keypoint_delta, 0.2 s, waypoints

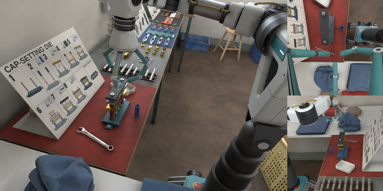R -36 392 556, 0 100 -1, 73 -1 -68, 34, tips 0 -24 167, 20 12 167, -20 12 167. Base. Camera 597, 6 60 80, 100 -9 0

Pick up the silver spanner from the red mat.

R471515485479499471515501523t500499500i501501500m499501500 B500500500
